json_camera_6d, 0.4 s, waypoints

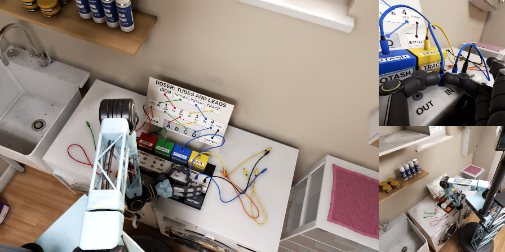R -3 229 1381, 89 -36 29, 46 76 -46, 3, tips 0 -15 158, 30 95 176, 0 12 160, -30 94 176. Base. Camera 1401, 5 -48 -88
{"arm": {"position": [-0.003, 0.229, 1.381], "rotation": [0.056, -0.539, -0.840, 0.460, 0.761, -0.458], "gripper": 0.003, "thumb": [0.000, -0.015, 0.158], "index": [0.030, 0.095, 0.176], "middle": [0.000, 0.012, 0.160], "ring": [-0.030, 0.094, 0.176]}, "base": [0.000, 0.000, 0.000]}

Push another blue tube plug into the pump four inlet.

{"arm": {"position": [-0.003, 0.229, 1.381], "rotation": [0.054, -0.540, -0.840, 0.460, 0.761, -0.459], "gripper": 0.005, "thumb": [0.000, -0.016, 0.158], "index": [0.030, 0.095, 0.176], "middle": [0.000, 0.013, 0.160], "ring": [-0.030, 0.094, 0.176]}, "base": [0.000, 0.000, 0.000]}
